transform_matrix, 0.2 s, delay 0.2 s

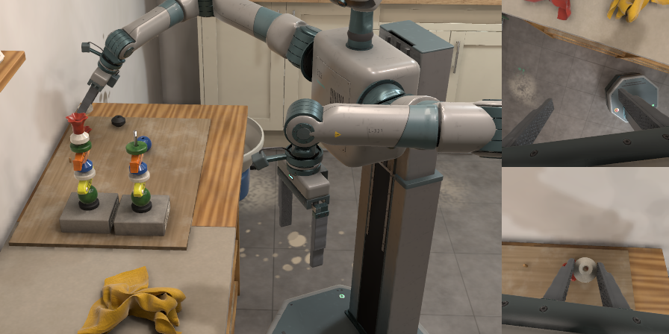R 670 -593 980, 46 -28 -85, -52 -86 0, 43. L 443 477 1149, 0 0 -100, 0 -100 0, 128. Base. Camera 968 1493 2018, -33 -79 -52, -92 38 0
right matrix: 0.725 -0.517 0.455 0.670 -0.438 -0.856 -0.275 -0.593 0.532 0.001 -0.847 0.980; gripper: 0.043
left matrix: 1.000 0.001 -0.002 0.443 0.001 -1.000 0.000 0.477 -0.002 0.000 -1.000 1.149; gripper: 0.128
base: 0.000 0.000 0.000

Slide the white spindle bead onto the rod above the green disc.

right matrix: 0.804 -0.321 0.501 0.664 -0.271 -0.947 -0.172 -0.482 0.530 0.002 -0.848 1.033; gripper: 0.033
left matrix: 1.000 0.001 -0.001 0.444 0.001 -1.000 -0.001 0.477 -0.001 0.001 -1.000 1.148
